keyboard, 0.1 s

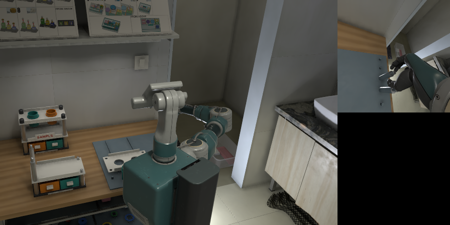R 63 974 1651, -1 100 0, 15 0 99, 32, tips 15 23 124, 24 70 126, 6 70 126, -10 40 66, -21 39 60. Base. Camera 1092, 4 47 88, 100 -7 0

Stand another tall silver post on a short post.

> f4 x1
